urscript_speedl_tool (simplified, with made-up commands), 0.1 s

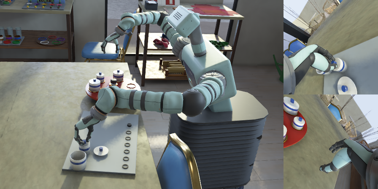R -140 614 1633, 0 100 0, -97 0 -24, 57, tips 13 4 105, 17 74 105, 3 74 105. L -169 697 898, 0 100 0, 91 0 40, 7, tips 13 -28 104, 18 -49 105, 3 -47 106. Base. Camera 765, 3 48 88, 100 -7 0

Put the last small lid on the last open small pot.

right: speedl(in_tool([0.000, 0.000, 0.000, 0.00, 0.00, 0.00]), a=5)
right: rq_move(73)
right: set_thumb([0.000, 0.000, 0.000])
right: set_index([0.000, 0.000, 0.000])
right: set_middle([0.000, 0.000, 0.000])
left: speedl(in_tool([0.000, 0.000, 0.000, 0.00, 0.00, 0.00]), a=5)
left: rq_move(228)
left: set_thumb([0.000, 0.017, 0.002])
left: set_index([0.000, -0.011, 0.001])
left: set_middle([0.000, -0.011, 0.001])
set_base([0.000, 0.000, 0.00])
